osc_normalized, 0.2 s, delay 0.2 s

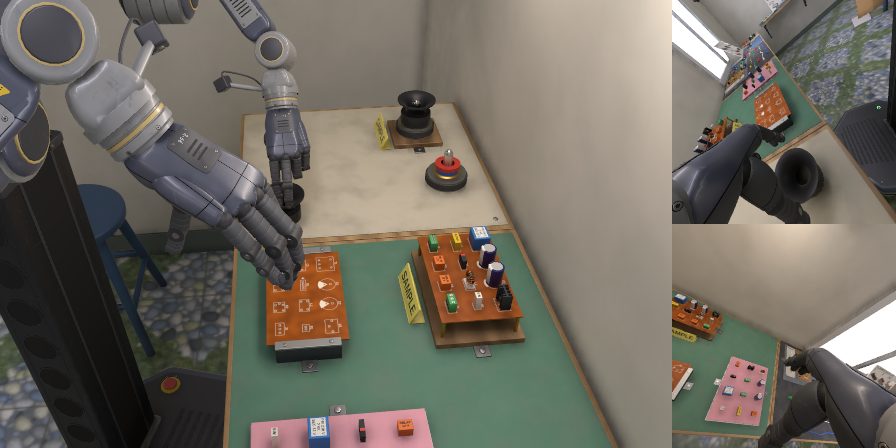R 357 -262 377, 0 0 -100, 100 0 0, 96, tips 15 -12 123, 21 106 124, 4 106 125, -13 107 122, -28 104 102. L 234 250 80, 0 0 -100, -36 93 0, 96, tips 15 12 123, 24 -104 125, 6 -106 125, -10 -41 66, -22 -39 60. Base. Camera 555 -681 777, -18 75 -63, 98 21 -2

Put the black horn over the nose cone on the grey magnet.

[0.000, 0.000, 0.000, 0.000, 0.000, 0.000, -1.00, 0.000, 0.000, 0.000, 0.000, 0.000, 0.000, 0.000, 0.000, 0.000, 0.000, 0.000, 0.000, 0.000, 0.000, 0.000, 0.002, 0.002, -0.088, 0.000, 0.000, 0.000, -1.00, 0.000, 0.000, 0.000, 0.000, 0.000, 0.000, 0.000, 0.000, 0.000, 0.000, 0.000, 0.000, 0.000, 0.000, 0.000, 0.000, 0.000, 0.000]
